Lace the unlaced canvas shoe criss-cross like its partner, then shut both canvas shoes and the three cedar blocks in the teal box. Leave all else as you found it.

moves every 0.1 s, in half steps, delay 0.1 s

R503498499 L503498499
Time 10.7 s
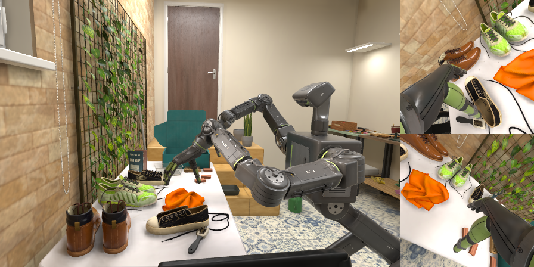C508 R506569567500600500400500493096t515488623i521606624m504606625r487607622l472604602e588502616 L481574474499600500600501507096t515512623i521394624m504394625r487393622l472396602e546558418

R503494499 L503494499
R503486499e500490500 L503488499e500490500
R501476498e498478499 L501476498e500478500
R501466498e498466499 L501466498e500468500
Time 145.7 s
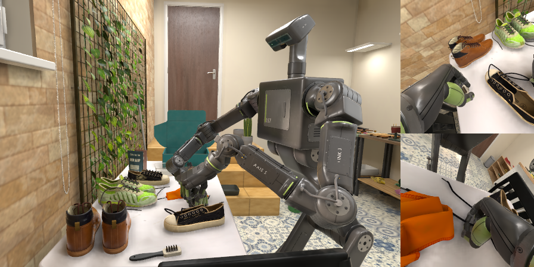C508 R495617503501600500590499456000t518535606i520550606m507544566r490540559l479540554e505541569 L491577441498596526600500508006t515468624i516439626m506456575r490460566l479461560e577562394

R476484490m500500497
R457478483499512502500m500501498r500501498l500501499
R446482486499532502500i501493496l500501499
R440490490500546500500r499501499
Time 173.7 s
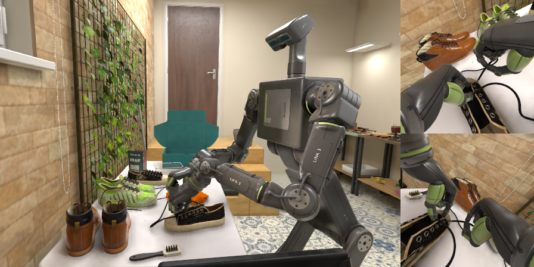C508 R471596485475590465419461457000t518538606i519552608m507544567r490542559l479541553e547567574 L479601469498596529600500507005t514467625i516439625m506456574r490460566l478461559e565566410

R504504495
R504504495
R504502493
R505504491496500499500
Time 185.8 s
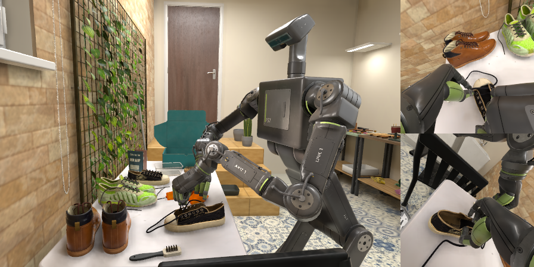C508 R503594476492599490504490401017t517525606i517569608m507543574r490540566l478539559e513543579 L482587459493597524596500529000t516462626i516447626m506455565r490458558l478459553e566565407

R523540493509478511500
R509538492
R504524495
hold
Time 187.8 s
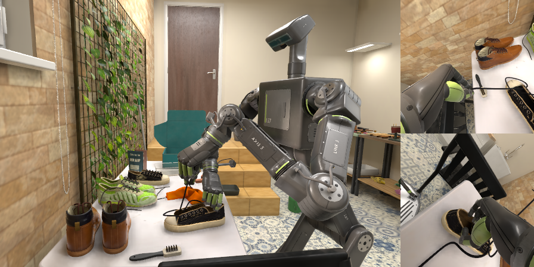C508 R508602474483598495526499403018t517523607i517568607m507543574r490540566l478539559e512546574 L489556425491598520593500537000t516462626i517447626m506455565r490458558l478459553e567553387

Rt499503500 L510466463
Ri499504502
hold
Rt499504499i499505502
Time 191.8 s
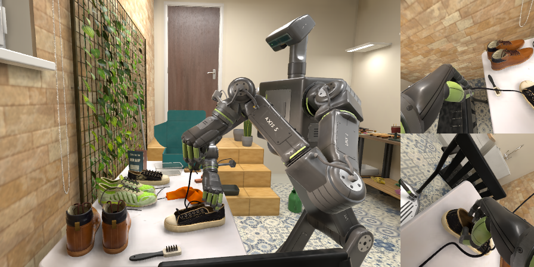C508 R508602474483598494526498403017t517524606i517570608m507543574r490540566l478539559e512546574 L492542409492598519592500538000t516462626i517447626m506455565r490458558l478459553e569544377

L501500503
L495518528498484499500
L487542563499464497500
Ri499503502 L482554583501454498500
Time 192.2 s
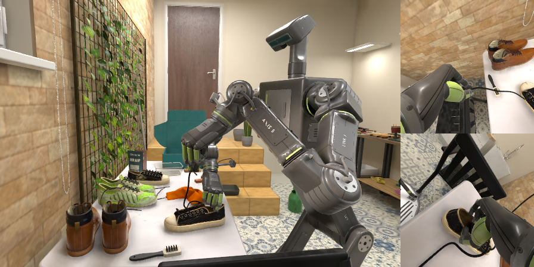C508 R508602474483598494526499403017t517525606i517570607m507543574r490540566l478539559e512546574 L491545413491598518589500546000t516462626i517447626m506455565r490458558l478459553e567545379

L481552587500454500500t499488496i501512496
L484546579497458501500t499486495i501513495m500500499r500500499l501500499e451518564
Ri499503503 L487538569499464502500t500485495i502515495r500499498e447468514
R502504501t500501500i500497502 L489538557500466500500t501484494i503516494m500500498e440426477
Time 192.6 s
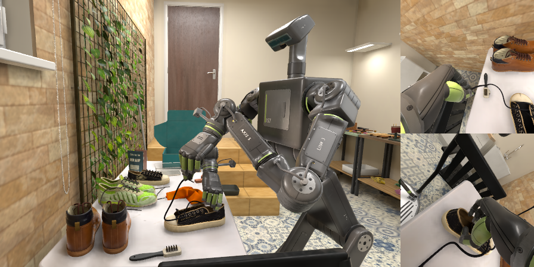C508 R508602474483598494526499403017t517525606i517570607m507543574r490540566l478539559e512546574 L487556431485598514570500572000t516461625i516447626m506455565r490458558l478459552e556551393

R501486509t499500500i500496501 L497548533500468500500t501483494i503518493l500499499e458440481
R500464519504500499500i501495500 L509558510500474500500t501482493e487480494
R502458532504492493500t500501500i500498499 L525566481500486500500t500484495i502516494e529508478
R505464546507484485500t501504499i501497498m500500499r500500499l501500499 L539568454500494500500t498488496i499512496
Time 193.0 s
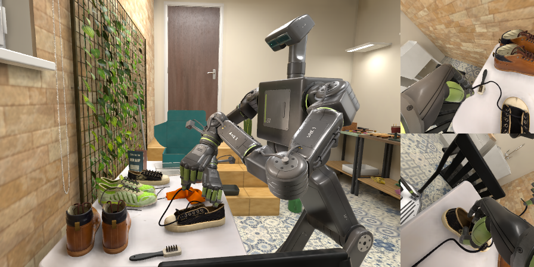C508 R508598477484599495527500404015t516525606i517566608m507543574r490540566l478539559e511544576 L487567436482598511554501584000t518461625i519447626m506455563r490457556l478458551e548541391

R510476556511476480500t501504500i500497500m499500500r499500500l501500500 L546570446502494501500t498490497i499510497m500500501
R514484560512472477500t500504500r500500501 L552572452502488501500r500500501l501501501
R514494560511472474500t500503501m500500501r500500501l500500501 L560572466500474500500r500501501
R512504559513472475500t500501500i500498499m500501500r500500499 L568568481498464499500i501510497m500500501e542534506
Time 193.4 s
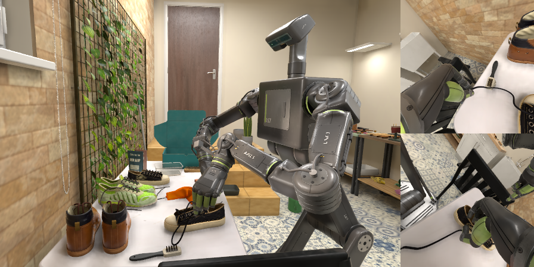C508 R511593489499600501544501410009t517529606i518563608m506543574r490540566l479539559e509535582 L497583426481598510547500588000t517462626i518447626m506455564r490457557l478459551e562546383

R510516556514472477500t500502500i500499500r500500499 L566564493498464499500l500500501e536534512
R512526553513474481500t500500499i500498499 L560556497500470500500e533530513
R513534549515476482500t500501500i500501500m500500501r500500501 L556552504500482500500r500500501
R513540549517476482500i500501500 L552548509
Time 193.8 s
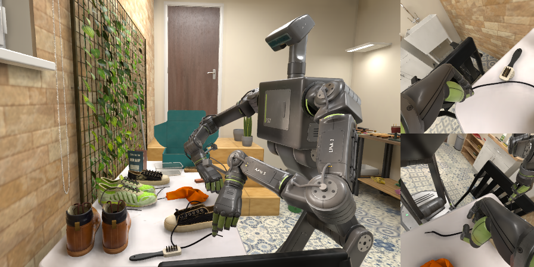C508 R513598502514598511561500421007t517531606i518562608m506544574r490540566l479539560e509533583 L511596424480598505524500597000t516462626i517447626m506455565r490458557l478459552e571553385

R511542548516476484500 L549544512
R510540546513478486500 L547542512
R507524528508486490500i500499500 L546540514
R503508510503496497500 L542538512m500501501
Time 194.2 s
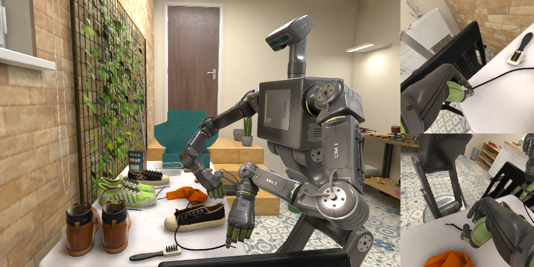C508 R516606512523594524573500432007t517532606i518563608m506544575r490540566l479539560e508536580 L521606427479598505523500597000t516462626i517447626m506455565r490458558l478459553e579557386

L527522507t499493498i500506498m500501503r500501502l501500501
Lt499501498i499498499m500500506r500500503l500500502
Lt499505499i499493499m500500506r500500504l500501503
Lt499506499i499492499m500500506r500500504l500501503
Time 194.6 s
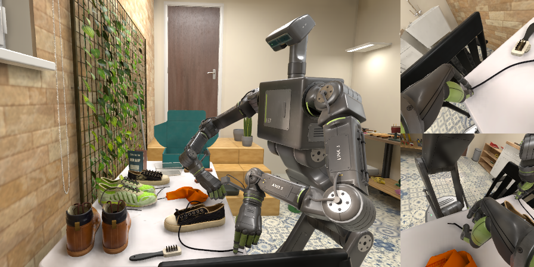C508 R516607513524594525573500432006t517532606i518563608m506544575r490540566l479539560e508536580 L525610428480598505523500597000t516462625i516445626m506456569r490458560l478459554e583559387

Lt499506500i499493500m500501504r500500503
Lt499503500i499497500m500500502r500500502l500500502
Lt500501500m500500501r500500502
L504494501l500500502
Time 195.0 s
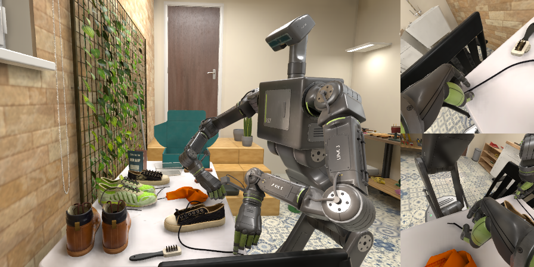C508 R516607512523594525573500432006t517532606i518563608m506544575r490540566l479539560e508536580 L525610428480598505523500597006t515468624i515439625m506456574r490458564l478460557e583559387

L517474506r500501501e498494495
L527452513500502500500r500501501e519510506
L520454522502504501500l501501501e569548551
L520470509500500500500e608568585
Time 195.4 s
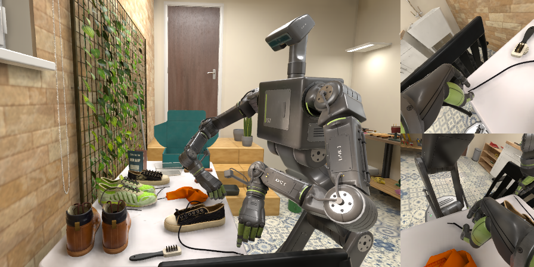C508 R516607512523594525573500432006t517532606i518563608m506544575r490540566l479539560e508536580 L528604430479598506524499597006t515468624i515439625m506456574r490459566l478460559e584559387

L523478493e585544567
L521480494e545520536
L512478502e529514533
R501498498 L511482504500500500500e529514539
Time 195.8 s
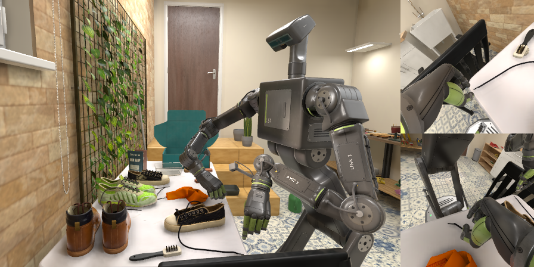C508 R516607513523594525573500432006t517532606i518563608m506544575r490540566l479539560e508536580 L532599430479598505523500597006t515468624i515439625m506456574r490460566l479461559e600569399

L508490503e519508525
L504496501
hold
hold
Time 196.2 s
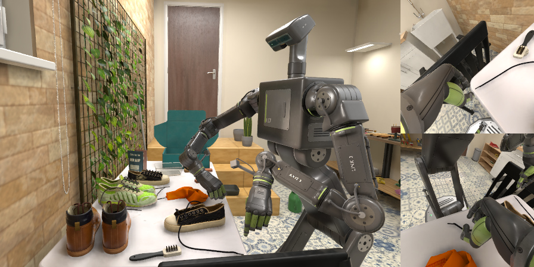C508 R516607513523594525573500432006t517532606i518563608m506544575r490540566l479539560e508536580 L533597431480598505523500597006t515468624i515439625m506456574r490460566l479461559e605571405

R495520496500490500500
R490540492500482500500
R491542495500484500500
R495532496500492500500
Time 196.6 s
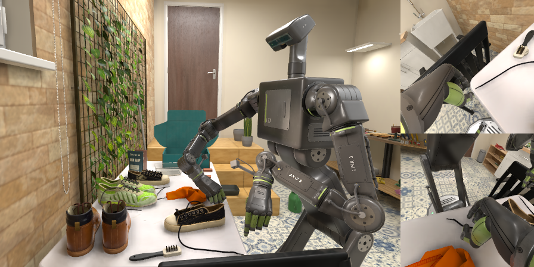C508 R515612512522594527579499438006t517532606i518563608m506544575r490540566l479539560e507539576 L533597430480598505523500597006t515468624i515439625m506456574r490460566l479461559e605571405

R498524499
R502520501501498503500
R502512501
Rt500504501i500495501
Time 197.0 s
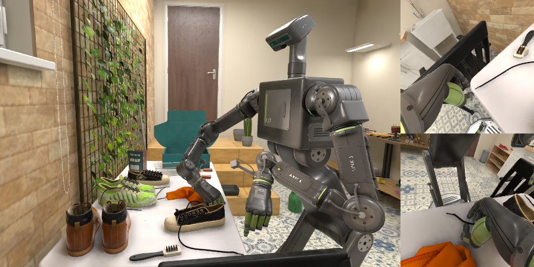C508 R514617511520594528580500440006t518531606i518562607m506544575r490540566l479539560e507541572 L533597430480598505523500597006t515468624i515439625m506456574r490460566l479461559e605571405

Ri500496501
Ri500496501
Rt499502500i500496500
Rt499502500i500496500
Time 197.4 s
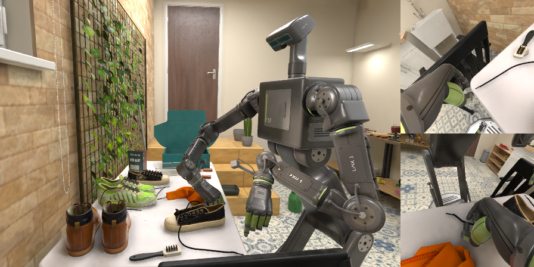C508 R514617511520594528580500441001t518535606i518558607m506544575r490540566l479539560e507542572 L533597430479598505523500597006t515468624i515439625m506456574r490460566l479461559e605571405

Ri500496501
Rt499497501i500496501
Ri500496501
Ri500496501
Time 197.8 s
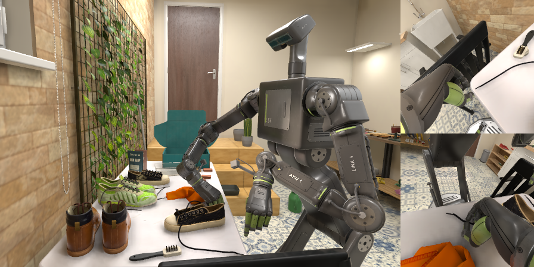C508 R514617511520594528580500441000t518536605i519553607m506544574r490540566l479539560e507542572 L533597430479598505523500597006t515468624i515439625m506456574r490460566l479461559e605571405

Ri500496500
Ri500496500
Rt499500500i500500501
Rt500503500i501498499m500500498r500500498l500500499
Rt500506498i501496497m500500497r500500497l501500497
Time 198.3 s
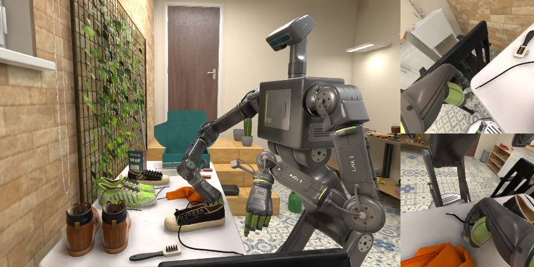C508 R514617511520594528580500441000t518535605i519550607m506544574r490540566l479539560e507542572 L533597430479598505523500597006t515468624i515439625m506456574r490460566l479461559e605571405

Rt500506498i501495497m500500497
Rm500500497r500500497l501501497
Rm500500497r500500497l501500497
Rm500500497
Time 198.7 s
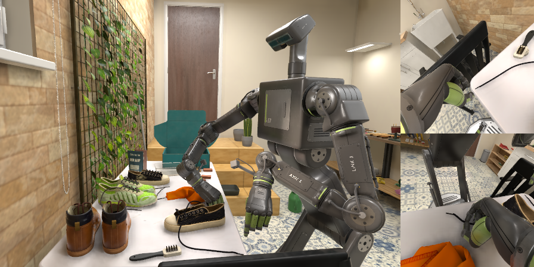C508 R514617511520594528580500441000t519536605i520550607m506544571r490540563l479539556e507542572 L533597430479598505523500597006t515468624i515439625m506456574r490460566l479461559e605571405

Rm500500497r500500497l500500498
Rm500500497l500500498
R501500503m500500497r500501497l500500498
R501496503m500500497l500501498
R501492503i500494497m500500497r500501498
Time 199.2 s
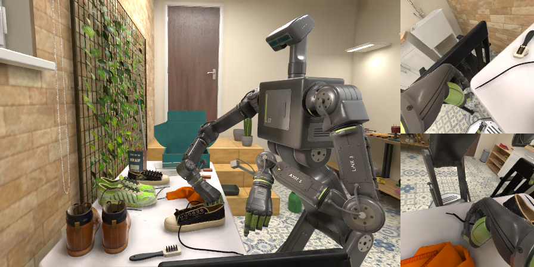C508 R514617511520594528580500441000t519536605i520550607m506544566r490540559l479539553e507542572 L533597430479598505523500597006t515468624i515439625m506456574r490460566l479461559e605571405

R501488503t499506498m500501498l500501499
R502480501t499504499i500495498m500501498r499501499l500501499
R502476501t500503499i501497498m500501500r499502499
R502482501i501496498m500500502r500501501l500500501
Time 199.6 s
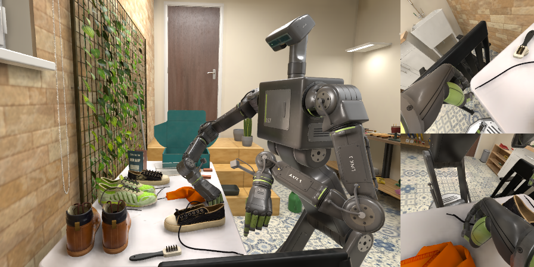C508 R514615512520594528580500440000t518536606i519550608m506545563r490541557l478541552e507541573 L533597430480598505523500597006t515468624i515439625m506456574r490460566l479461559e605571405

hold
Rm500499503r500500502l501500502
hold
hold
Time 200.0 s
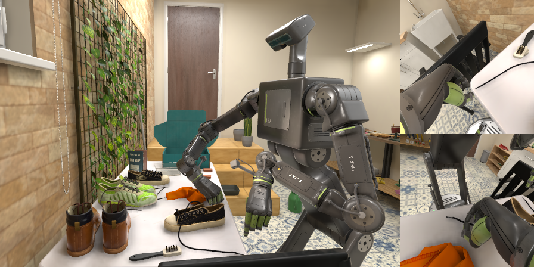C508 R514613512520594528580500440000t518536606i520550608m506544565r490542558l478541553e507540574 L533597430480598505523500597006t515468624i515439625m506456574r490460566l479461559e605571405

R501466498e491482508
R492432497498504499500e488468517
R468424493494524498500r500499500
R444430490490544499500t500504498
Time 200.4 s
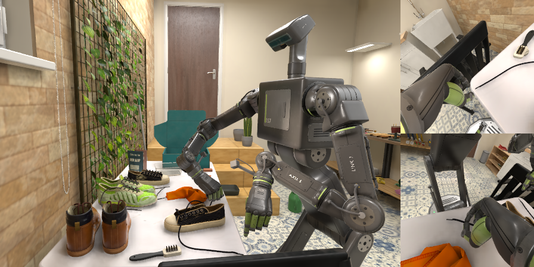C508 R513606511520594527580500440000t518536606i520550608m506544566r490542559l479541553e506536575 L533597430480598505523500597006t515468624i515439625m506456574r490460566l479461559e605571405

R424436487488558498500t500505498i501495497m500500499r500500499
R414436486486564497500t500504498i501496497
R410436484486566497500t500505498i501495497l500500499
R410434484485566499500i500495496m500501498r500501498
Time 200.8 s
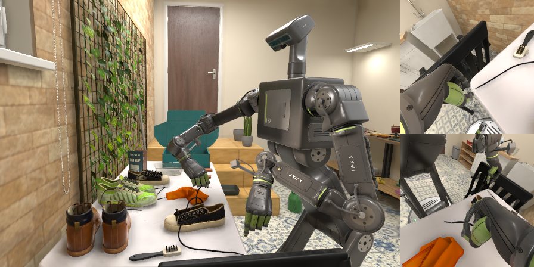C508 R498592508529595509550493414000t518536606i521550608m506544566r490542559l479541553e508530584 L533597430480598505523500597006t515468624i515439625m506456574r490460566l479461559e605571405

R411434482487568502500t500506497i500494496l500501498e512472532
R415436484486568504500t500507497m500501498e512470532
R417436482487566508500i500493496r500500499
R417436482489566509500i497494496 L497496503500502500500
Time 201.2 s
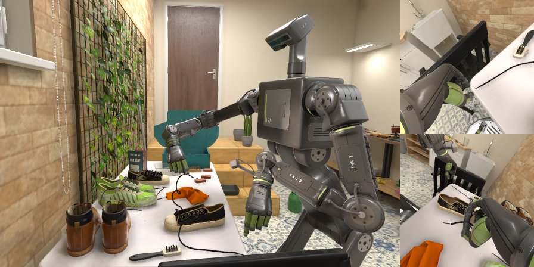C508 R478578504527595484502483401000t519536606i523549608m506545564r490543557l478542552e510525590 L533597431480598505523500597006t515468624i515439625m506456574r490460566l479461559e605571405

R418436480489568509500m500500499 L468480521506516500500e484512528
R424444481489566509500i501493495 L438464538512530502500e473522554
R451470483490556509500t500508496 L433460543514532503500e467522561
R482496485493544508500 L440464539512530502500e460514543
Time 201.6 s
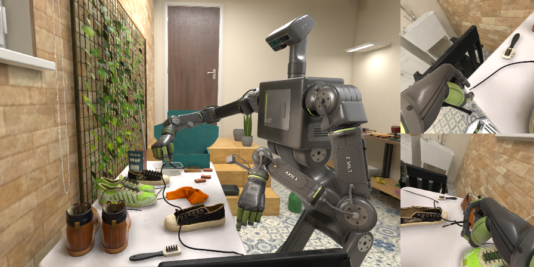C508 R459565500508594468456474414000t519536607i523549608m506545563r490543556l478542551e512519594 L526593435480597511534496594006t515468624i515439625m506456574r490460566l479461559e601573410

R503514486496538507500 L446470534510528501500e454504522
R520528486497532508500t501505497i501494496e517528506 L452476528509524503500e457500509
R530540485497528508500t501504498i501496497m500500501e529558501 L457484526509522503500e461498504
R534546486498528506500m500499503r500500501l500499501e537578496 L460488524508520503500e463498502
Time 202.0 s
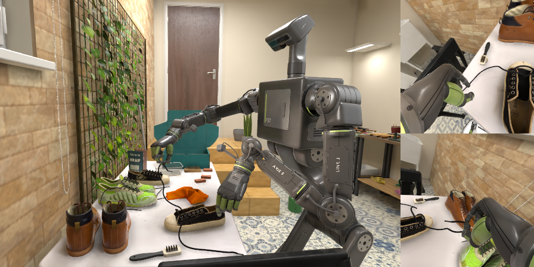C508 R457568497493593464435468431000t517536607i519550608m506545562r490543556l478542551e514520596 L514587443483596523553490584006t515468624i515439625m506456574r490460566l479461559e592575417

R535550489497530508500r500499502l500499502e547592486 L455494527508522501500e458492492
R541560486497536509500m500500503e558604478 L447506533510524501500e459490490
R544568483497542509500i501495497e572612463 L442514535512526502500e461492495
R548574483499546510500t501505498 L438520540514530503500e459488490
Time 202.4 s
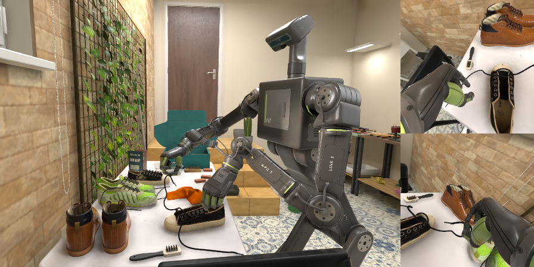C508 R464579494481592465423464447000t517536607i520550608m506544565r490542558l478541553e524539593 L503586450487594531566485573006t515468624i515439625m506456574r490460566l479461560e583573416

R549572481499542510500t501506497i501494496m500500499r500501499l501500499 L434522539513532505500e453480478
R537558477499528508500t501507497m500500498 L434524539513530505500e451480483
R522540478501516504500t501506497m500500497r499501498l500501498 L442522535512526502500
R509520486t500504498i500496497 L465512522508516501500
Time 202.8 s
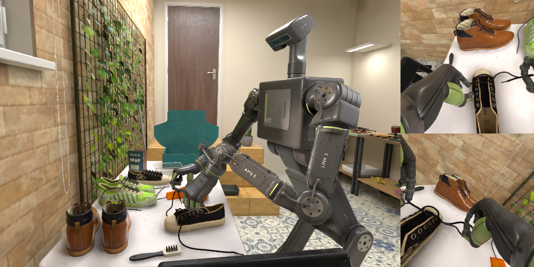C508 R473594491466590471414458471000t517536607i520550608m506545565r490542558l479541552e541560582 L489591460494591542581480555006t515468624i515439625m506456574r490460566l479461560e573570413

Rm500500501r499500500l500500501
Rr500499502 L504498499499500502500
R504498499m500500503l501499502
L503500499
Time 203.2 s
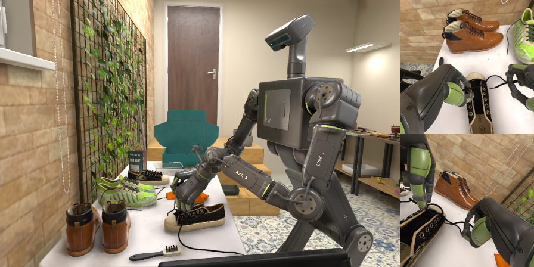C508 R474597489465589473413458474000t517536607i519550608m506544565r489542558l478541552e543563579 L485592463497589545585479548006t515468624i515439625m506456574r490460566l479461560e570569414

Rr500500501
hold
R500500500
hold
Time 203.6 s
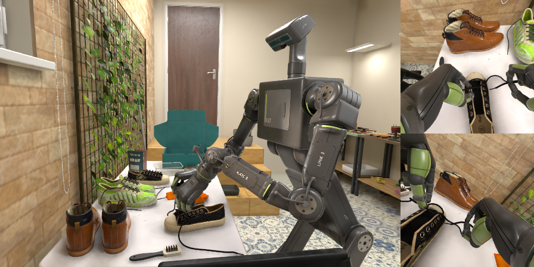C508 R474597489465590473413458474000t517536606i519550608m506544566r490542559l478541553e543563579 L485593463496589545585479548006t515468624i515439625m506456574r490460566l479461560e570569414

hold
hold
hold
hold
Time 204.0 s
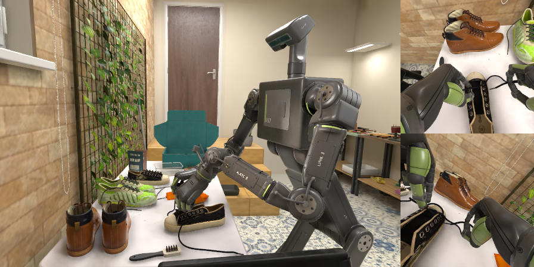C508 R474597489465590473413458474000t517536606i519550608m506544566r490542559l479541554e543563579 L485593463496589545585479548006t515468624i515439625m506456574r490460566l479461560e570569414

R494488492503492499500 L516492516485518495500e471480480
R488478485506486496500 L530488529469536492500e451470477
R489482488505490498500 L524496527471532492500
R498492495503496499500 L514512522483520494500
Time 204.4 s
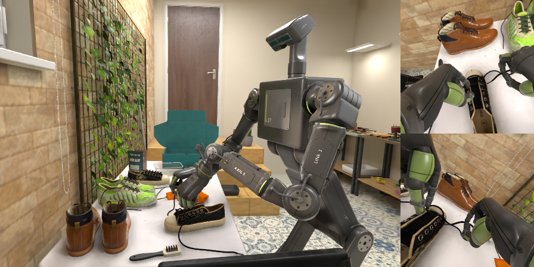C508 R473595487467591473414460468000t517536606i519550608m506544566r490542559l479541554e539561579 L488592465504594534590482539006t515468624i515439625m506456574r490460566l479461560e565566411

L507524515491510497500
L499530508
L489524501499498504500
L479512495499494508500
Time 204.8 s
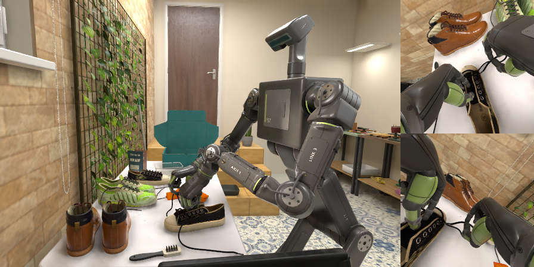C508 R472595487469591473414461466000t517536606i519550608m506544566r490542559l479541554e537561579 L490597469510596525593482532006t515468624i515439625m506456574r490460566l479461560e563566413

L480506497499484523500
R502498501 L485504501497478533500
L492502510498484525500
L493498515
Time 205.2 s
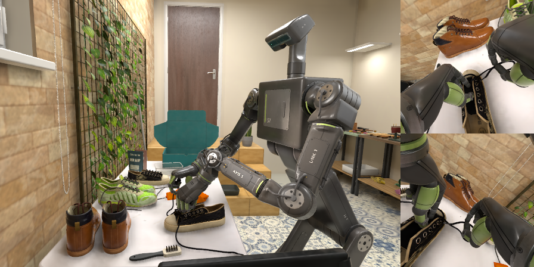C508 R472595487469591473414461466000t517536606i519550608m506544566r490542559l479541554e537561580 L485599468493597524591496542006t515468624i515439625m506456574r490460566l479461560e566568415

L494498511
hold
hold
Li500500501
